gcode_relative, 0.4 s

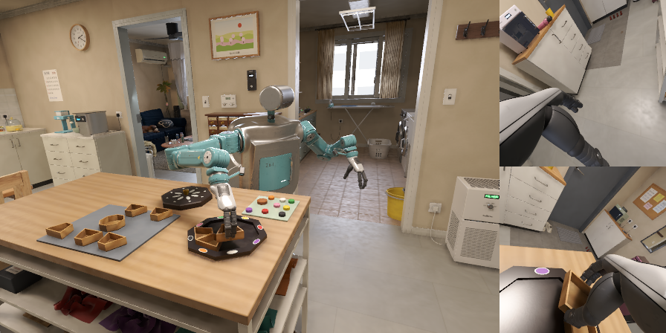R 605 -477 923, -2 -1 -100, 97 -26 -1, 54, tips 15 10 124, 21 79 126, 4 80 125. L 332 387 815, -19 0 -98, -98 0 19, 96, tips 15 12 123, 21 -106 124, 4 -106 125. Base. Camera 1301 -771 1337, -85 46 -28, 48 87 -4

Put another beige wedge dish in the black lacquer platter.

T1 G91 G1 X0.2 Y2.0 Z-2.1 A0.1 B-0.5 C0.0 S39.4
